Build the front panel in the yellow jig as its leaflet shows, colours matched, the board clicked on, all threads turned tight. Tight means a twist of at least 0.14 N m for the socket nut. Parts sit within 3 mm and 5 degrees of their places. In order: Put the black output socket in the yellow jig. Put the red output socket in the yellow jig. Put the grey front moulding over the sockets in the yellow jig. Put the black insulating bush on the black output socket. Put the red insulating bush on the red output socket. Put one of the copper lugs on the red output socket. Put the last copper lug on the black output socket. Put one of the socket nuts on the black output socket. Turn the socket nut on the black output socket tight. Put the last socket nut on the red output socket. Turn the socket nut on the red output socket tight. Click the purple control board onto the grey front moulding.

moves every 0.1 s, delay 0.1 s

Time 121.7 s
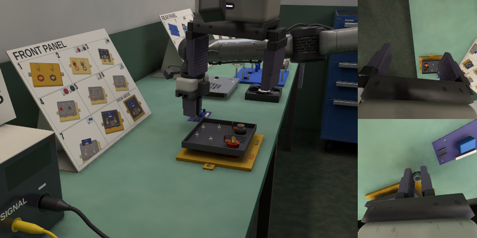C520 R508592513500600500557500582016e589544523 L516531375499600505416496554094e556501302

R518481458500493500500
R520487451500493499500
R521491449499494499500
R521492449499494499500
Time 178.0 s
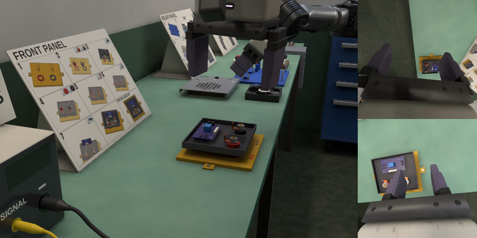C520 R537557501440577521533500594050e626529545 L516531375499600505416496554094e556501302

done
